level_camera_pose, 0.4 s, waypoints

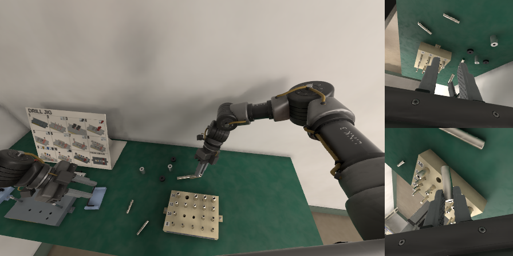R 30 605 297, -35 82 -45, 66 56 51, 15. L -353 515 193, 57 82 5, -8 0 100, 30. Base. Camera 726, 0 73 68, 100 0 0
R507651324465582455566556551015 L412629298557582505492500600030 B500500500

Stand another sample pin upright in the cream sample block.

R497650311497578437599511510000
